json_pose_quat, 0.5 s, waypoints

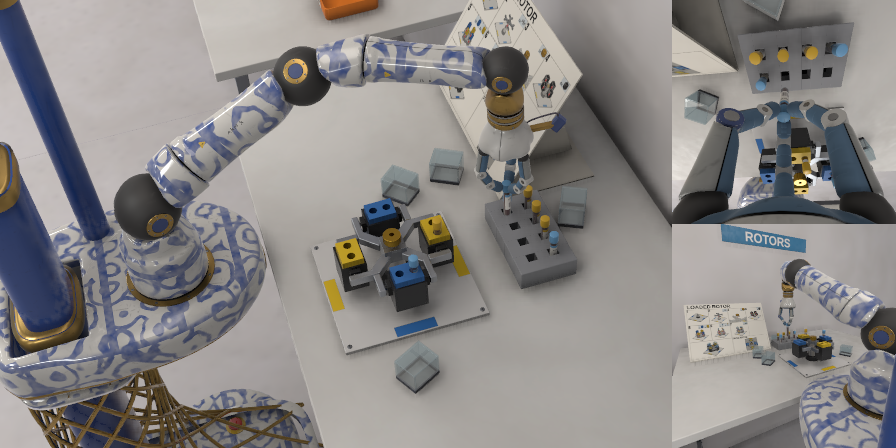R 665 -82 1053, 2 0 -100, -57 -82 -1, 11, tips 0 -14 146, 11 6 146, -12 7 146. Base. Camera 187 -1286 2358, 10 68 -73, 96 -26 -11
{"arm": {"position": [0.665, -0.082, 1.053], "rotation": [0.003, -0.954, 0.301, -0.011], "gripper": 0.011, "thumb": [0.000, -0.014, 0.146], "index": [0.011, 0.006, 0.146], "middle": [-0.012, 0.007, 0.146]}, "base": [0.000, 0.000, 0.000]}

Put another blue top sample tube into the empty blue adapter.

{"arm": {"position": [0.477, -0.030, 1.105], "rotation": [0.002, -0.967, 0.255, 0.001], "gripper": 0.000, "thumb": [0.000, -0.007, 0.143], "index": [0.002, 0.001, 0.141], "middle": [-0.003, 0.002, 0.141]}}
